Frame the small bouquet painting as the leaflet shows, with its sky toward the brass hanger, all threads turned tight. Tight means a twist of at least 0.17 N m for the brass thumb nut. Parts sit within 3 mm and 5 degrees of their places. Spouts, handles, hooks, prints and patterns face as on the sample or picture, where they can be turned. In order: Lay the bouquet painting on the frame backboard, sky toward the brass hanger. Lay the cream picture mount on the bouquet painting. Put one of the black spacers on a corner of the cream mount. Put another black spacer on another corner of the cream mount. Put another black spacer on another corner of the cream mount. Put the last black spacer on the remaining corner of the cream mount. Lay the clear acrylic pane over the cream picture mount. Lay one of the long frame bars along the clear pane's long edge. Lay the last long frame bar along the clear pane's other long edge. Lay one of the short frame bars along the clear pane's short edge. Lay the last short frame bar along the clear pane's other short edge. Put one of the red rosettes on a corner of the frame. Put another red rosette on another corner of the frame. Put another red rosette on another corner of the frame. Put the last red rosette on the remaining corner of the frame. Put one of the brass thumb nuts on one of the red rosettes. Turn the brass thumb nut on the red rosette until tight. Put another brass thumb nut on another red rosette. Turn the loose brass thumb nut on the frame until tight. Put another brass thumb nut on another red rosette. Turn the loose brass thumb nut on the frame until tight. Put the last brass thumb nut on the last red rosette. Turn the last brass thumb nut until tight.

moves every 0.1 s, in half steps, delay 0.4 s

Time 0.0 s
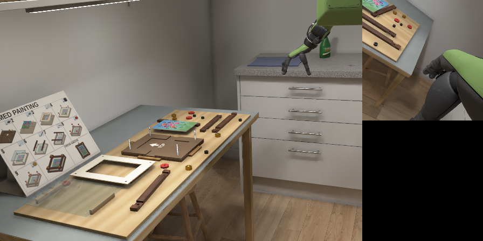C517 R629605752500600500413500549096t515488623i521606624m504606625r487607622e681500708

hold
Rt500499499i500502499
Rt500492497i500509496m500505498r500503499
Rt498485492i500516491m500513492r500510495
Rt499480487i500522485m500519487r500513492
Rt500483487i500515488m500518486r500520485
Rt501490490i500511489m500513490
Rt501496495
Rr500504496
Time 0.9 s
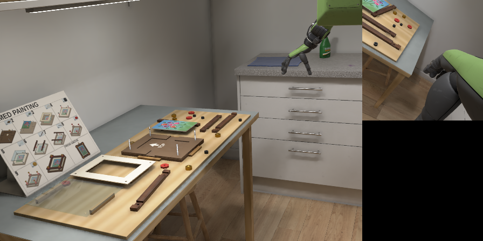C517 R629605752500600500413500549096t514478619i521614620m504614621r487613619e681500708

Rt500501500i500499501m500499501r500499501
R502498509503504500500t500504505i500494505m500494505r500495504
R505496522507512502500
R509494536509522505500i500495504m500494504r500495504
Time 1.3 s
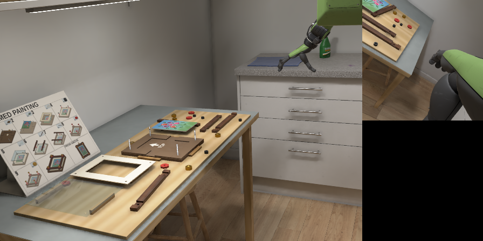C517 R629605752500600500413500549096t515464607i521629608m504630609r487630606e681500708

R514494545512528506500t500503502i500497502m500497502
R516492549512530506500t500502500i500497501
R519494549513532507500t500512506i500492504m500496502
R521494548513534507500t500502501i500499500m500499500
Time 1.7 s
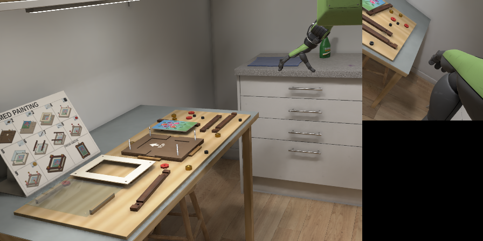C517 R629604756499600503416497554096t515468611i521624612m504625613r487626609e683502707

R523494544512534506500t500508505i500496503m500497501
R523494541512534506500t500495497i500504498m500502499
R525498537511534507500t500501501i500499501m500499501
R526500535511534507500t500495497i500504498m500502499
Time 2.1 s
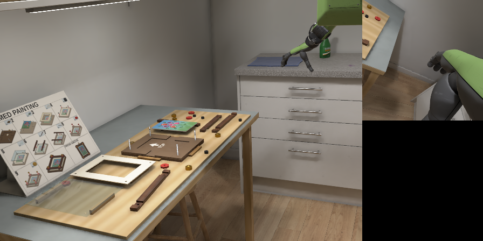C517 R633603767496599513431488571096t515474615i521618615m504621615r487623611e686507704

R527500533511534507500m500501500
R527502527508534506500
R527504524508534506500m500501500
R528506521506534508500
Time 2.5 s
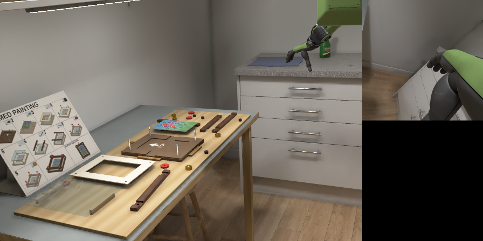C517 R638602776496597522452479585096t515474615i521620615m504621615r487623611e688513702

R527508517506534508500
R526510513505536506500
R525512508505536506500
R525514505504534507500
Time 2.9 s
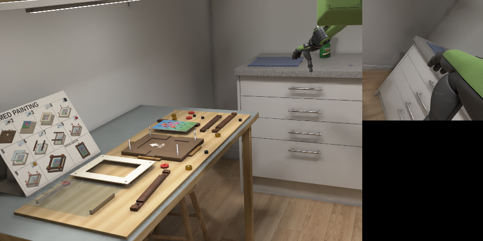C517 R645602782497596529476472593096t515471613i521622614m504623615r487623611e689520699

R523516502502534509500
R520518496501536507500
R519520492499536506500
R516522487499534506500
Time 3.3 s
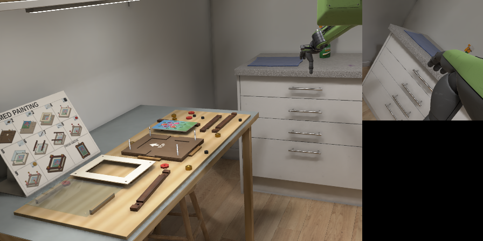C517 R650605784500595532503468595096t515471613i521622613m504623615r487623611e688528696

R513524484498534507500
R509526480498534507500
R505528475497536505500
R499530470495536507500
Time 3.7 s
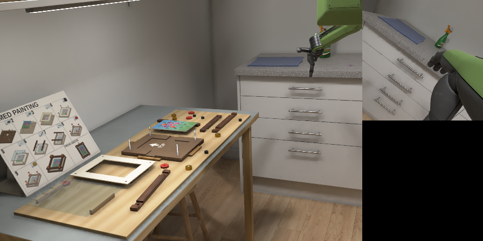C517 R655609783504595532530468590096t515471613i521622613m504623615r487623611e684536693

R493530467494534505500
R490530462494534505500
R484532459491534505500
R478532454491534505500
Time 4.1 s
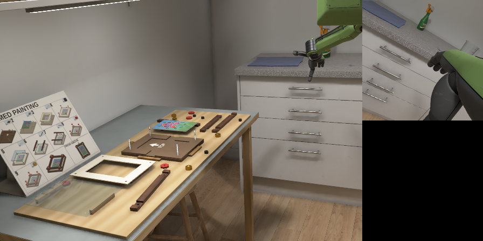C517 R657616779507596529554472580096t515471613i521622613m504623615r487623611e679544691

R470530450488534504500
R464528447487534503500
R459524443487532503500
R461520449488526502500
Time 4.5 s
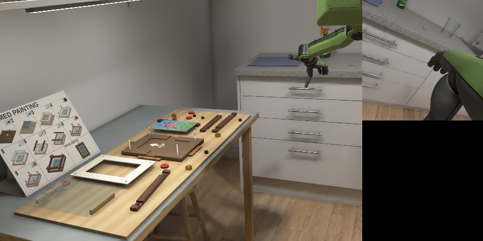C517 R654623770509597521574479564096t515471613i521622613m504623615r487623611e671551688

R466514458490520500500
R477508472493514501500
hold
R499502498
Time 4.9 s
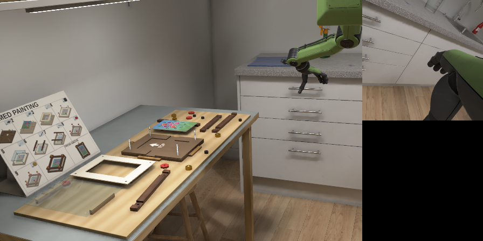C517 R646628758510599510588486546096t515471613i521622613m504623615r487623611e660557686

hold
hold
B500500506
B500500520
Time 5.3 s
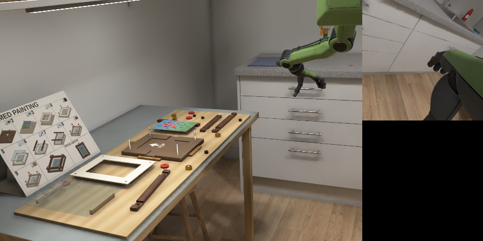C517 R643630753511599505591488539096t515471613i521622613m504623615r487623611e657559685

R497498500 B500500533
B500500535
B500500523
B502500511
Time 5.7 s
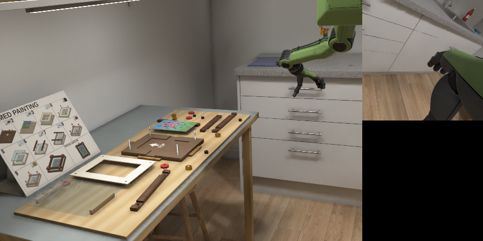C517 R639630753510599505590488541096t515471613i521622613m504623615r487623611e655559686

R506502501 B508500512
B516500525
R494500502 B525501539
R487500501 B532501552
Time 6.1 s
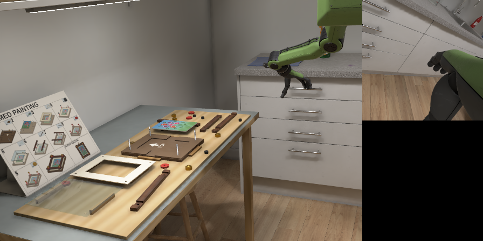C517 R626630752510599506587488548096t515471613i521622613m504623615r487623611e647559687

R488500500 B538502560
B542503568
B545503573
R499498498 B546503574
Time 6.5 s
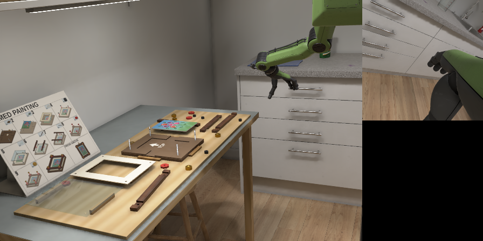C517 R600630754509599507582489557096t515471613i521622613m504623615r487623611e627558691

B547503575
B546503574
B543503569
R502498498 B539503562
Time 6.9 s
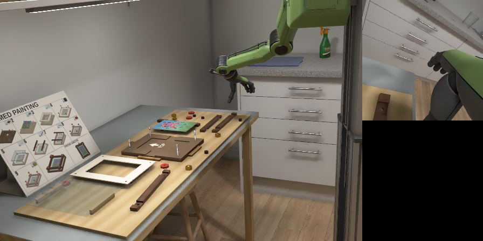C517 R546630748507599509568489573096t515471613i521622613m504623615r487623611e587558692

B533502552
B527502541
B519501530
R504500502 B511501517
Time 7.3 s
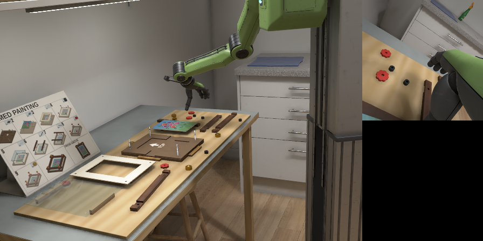C517 R496630731506599510551488586096t515471613i521622613m504623615r487623611e548558685

R506500502
hold
hold
hold
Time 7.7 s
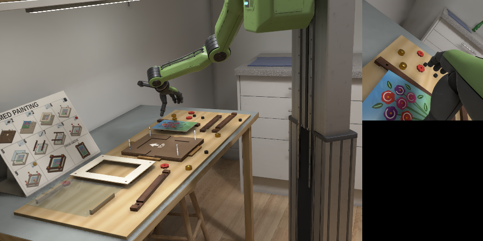C517 R474630720505599511542488590096t515471613i521622613m504623615r487623611e530558679

hold
hold
hold
hold
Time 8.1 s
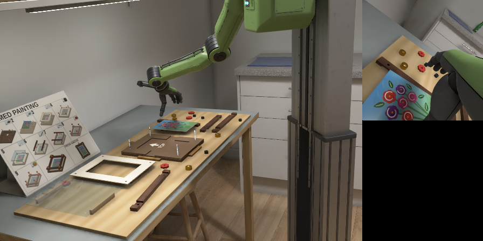C517 R475630720504599511542488590096t515471613i521622613m504623615r487623611e531558679

R508516500498500502500
R512534503
R508542500496500502500
R502536498494500502500
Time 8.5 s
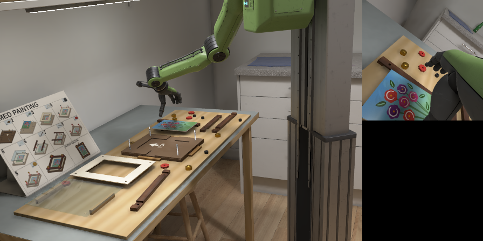C517 R475630720504599511542488590096t515471613i521622613m504623615r487623611e531558679

R502522498
hold
R500500500
hold
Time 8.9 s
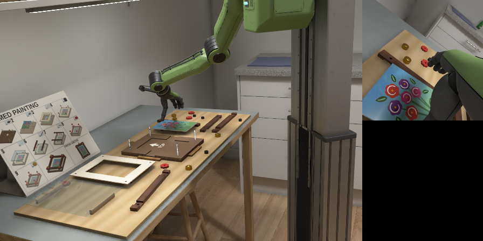C517 R476638720503600507542492590096t515471613i521622613m504623615r487623611e530560677

R500502502
R508514508
R513528515498502500500
R513534513496502502500
R510534508496502502500
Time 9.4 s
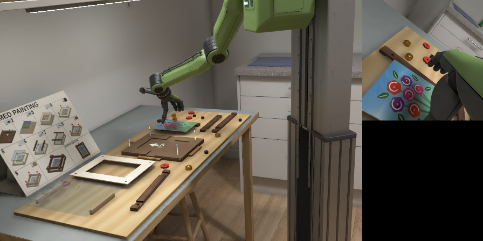C517 R477639720503600507542492590096t515471613i521622613m504623615r487623611e529560676

R508530504496500502500
R502526502496500502500
R502520500496500502500
R500512500
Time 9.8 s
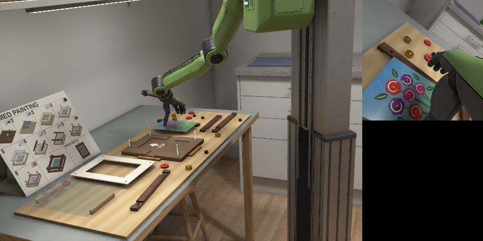C517 R479645722502600505543494590096t515471613i521622613m504623615r487623611e526560675

R502506500498500500500
hold
hold
hold
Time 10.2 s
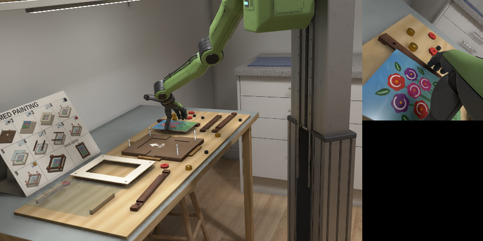C517 R480650723501600502543498590096t515471613i521622613m504623615r487623611e523560673

Rt500505504i500492506m500491506r500492506
Rt500510506i500488508m500488508r500488508
Rt500510506i500487508m500488508r500488508
Ri500491506m500487507r500488506
Rt500501500i500497501m500498499r500499500
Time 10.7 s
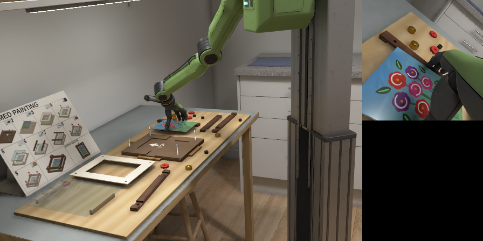C517 R480651723501600501543498590096t515472614i521621614m504622616r487622612e522560672

Rt500503501i500496501m500499498r500499500
R496502498500500500500t499504501
R496490500502500500500r500501500
R496474502504500498500t498503501i500495502
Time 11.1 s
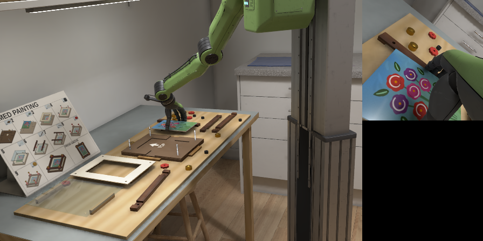C517 R480650723502600502543498590096t516475616i521613621m504614623r487612619e523560673

R498458504508500496500t498504501i500493502m500497501r501499500
R498444502510498496500t499508503i500489505m500494503r500497501
R500440498510496496500t501508503i500492504m500494503
R500446496508496496500t501507503i500494503m500495503
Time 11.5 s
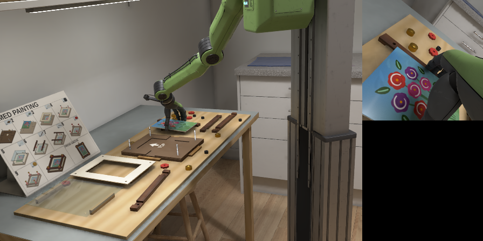C517 R479648723502600503543496590096t515477617i521615619m504616620r487614618e525560674

R500458494506498496500t501499501i500499501m500497502r500496503
R502472494504500498500t500503503i500500501m500497502
Rt500500501m500497501r500496502
Rt500503502m500497501r500496501
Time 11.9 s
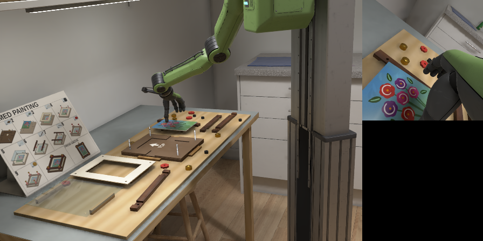C517 R479635723505599511541488590096t515486620i521604624m504609623r487611619e532559679

Rt500504501i500499500m500500501
R500500500500500500500t500511503i500496501m500498501
R500506502t500506502i500501500m500501500r500502499
R500516504498502502500t498493497i500513494m500509495r500509495
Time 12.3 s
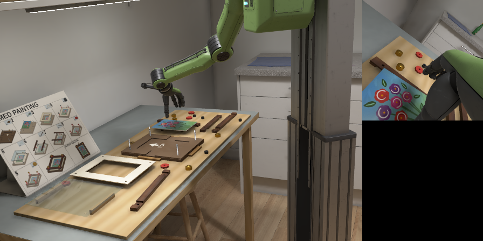C517 R480632723506599513541486590096t515487623i521602625m504606625r488607621e534558681

R500522504496504502500t500479491i500521490m500515491r500514492
R500522504t501479489i500520489m500512492r500511493
R498522504496502502500t506486492i500515491m500510494r500510494
R500522504t501493495i501510492r500506496
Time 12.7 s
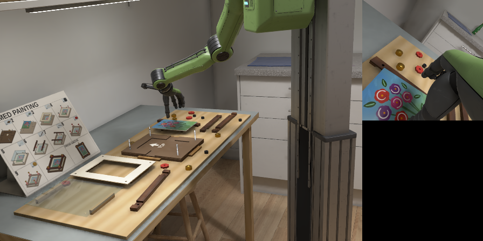C517 R480633723505599512541487590096t515492624i521601626m504607625r488608620e533559680

R500518504496500502500t501497497i500503496m500504498
R500518504t497499499m500501499
R500518502496500500500
R500518502496500500500
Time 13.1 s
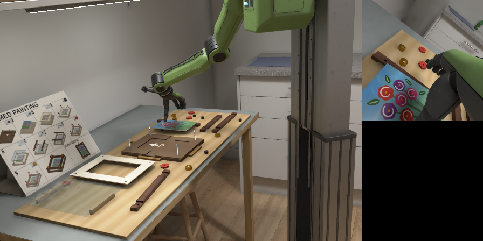C517 R479638724504599509543490590096t518471614i521622615m504622616r487622612e530559678

R500516502
R500516502498500502500
R500514500496500502500
R500514500
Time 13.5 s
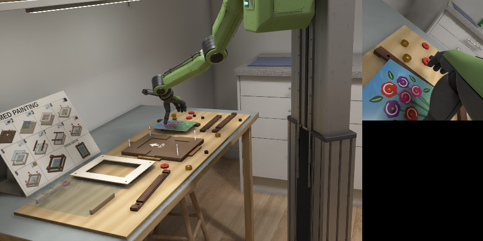C517 R479642725504600506543492590096t515471614i521622613m504623615r487623611e527559676

R500514500496500502500
R500514500
R502514500498500502500
R500512500498500502500
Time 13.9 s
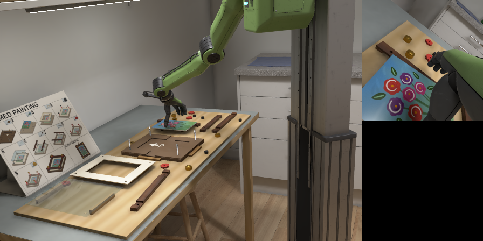C517 R479646725503600504543495590096t515471614i521622613m504623615r487623611e524559675

R500510500498500502500
R500510500498500502500
R500508496
R496506492498500502500
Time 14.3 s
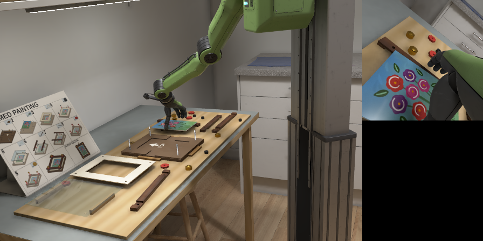C517 R479649725502600502543497590096t515471614i521622613m504623615r487623611e522559673

R495504488
R493500484
R491500482500500502500
R491500480
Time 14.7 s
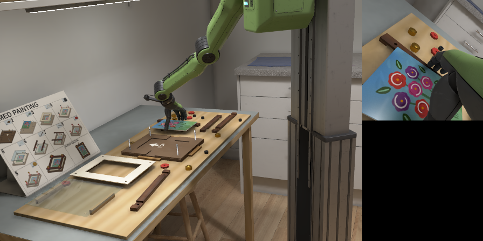C517 R479651724501600500543499590096t515471614i521622613m504623615r487623611e520559672

R493500484
hold
R500502500500500500500
hold
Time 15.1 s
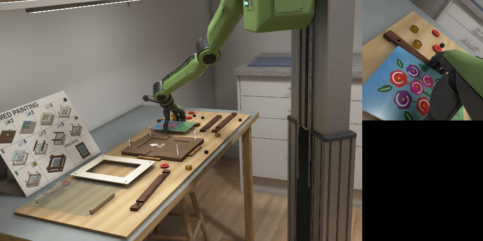C517 R477651720499600500543500590096t515471614i521622613m504623615r487623611e522560671

Rt500502500m500498501r500498501
Rt500508504i500492506m500490507r500490507
Rt500512507i500490508m500488509r500488508
Rt500509505i500489507m500487508r500488508
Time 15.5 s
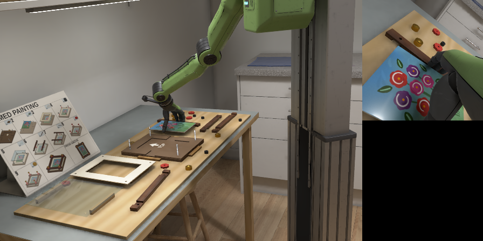C517 R477651720499600499543501590096t515471614i521622613m504623615r487623611e522560671

Rt500503502i500492505m500485506r500498501
R498508498t500499499i500497501m500501498r500498501
Rt499509503i500495502m500501498r500497501
Rt500518506i500491502m500500498r500496501
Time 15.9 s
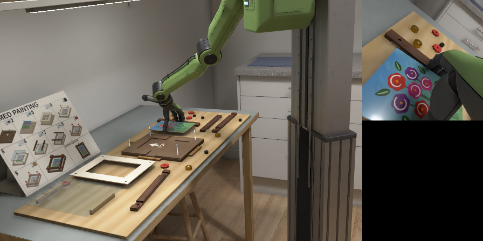C517 R477650720499600500543500590096t515477617i521615619m504615622r487615618e522560672

Rm500497500
Rt499520506i500485505m500492503r500495502
Rr500495502
hold
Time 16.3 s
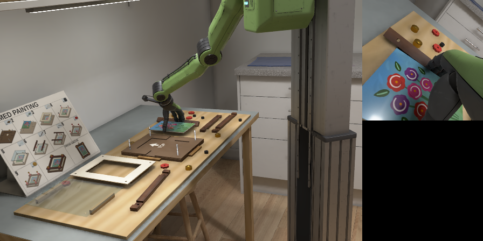C517 R477650720499600500543500590096t515477617i521615619m504615620r487614618e522560671

Rr501494502
hold
R498498500
R498488500502500498500
R498472502506500496500
R498454502508500496500
R498444500510498496500
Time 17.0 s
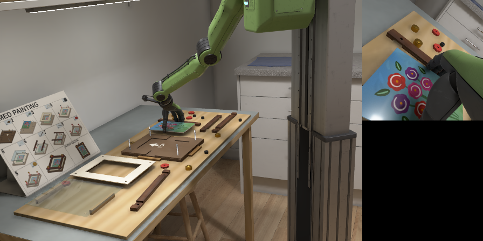C517 R477650720499600500543500590096t515478617i521614619m504615621r488614618e522560671

R498438498510496496500
R500446496508496496500
R502458496506498496500
R502476496504500498500t497520506i500487505m500494501r500494502
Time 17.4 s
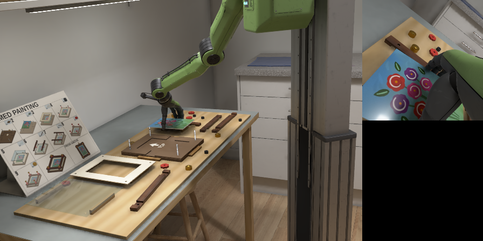C517 R476643720502600504543495590096t516477617i521614619m504614621r488614618e528560675

R500490496
hold
hold
R501496480500506500500
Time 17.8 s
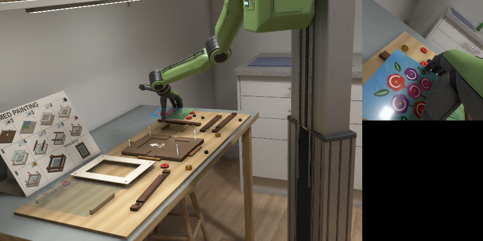C517 R477633720504599510541489591096t516477617i521614619m504614621r488614618e532559679

R504492458500514502500
R505486436500520502500
R510482424500524500500
R510476422500526500500
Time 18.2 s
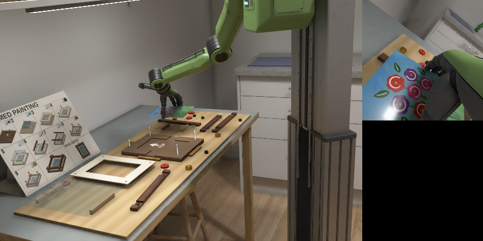C517 R477632719504599511542489590096t515477617i521614620m504614621r487614618e533559679

R511476426500524500500
R511480440500520500500
R510484456500514500500t499521506i500488504m501495501r501493503
R505490476500508500500
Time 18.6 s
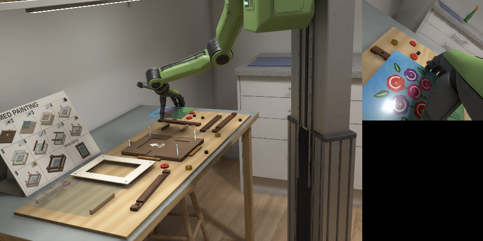C517 R478629705504599510555489583096t515477617i521614620m504614621r487614618e533563674

hold
Rr500491503
hold
B500500501
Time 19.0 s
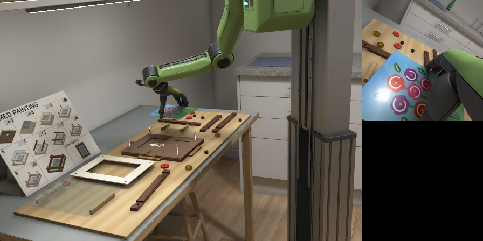C517 R481624694505599510566489575096t515477617i521614620m504614621r488614618e533565671

B497500509
B492500525
Rt500522506i499489504m500496501 B487499546
R500498498 B483499563
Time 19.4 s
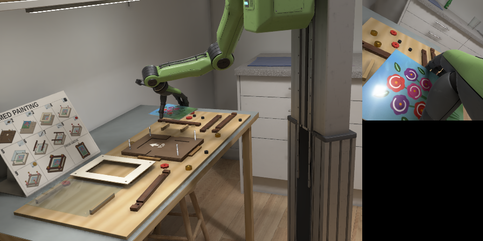C517 R481624693506599510566489574096t515477617i521614620m505614621r488614618e533565671

B480498571
B479498574
Rt497522506r501490503 B480498571
B483498560
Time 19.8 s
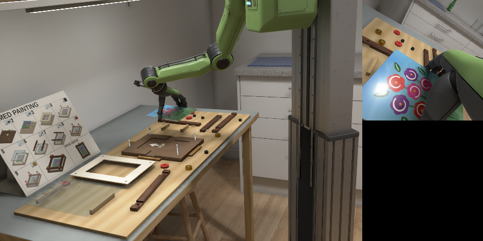C517 R477625686505599511560489579096t516477617i521614620m504614621r487614618e530565667

B487499545
R500500500 B493499525
hold
R499502502
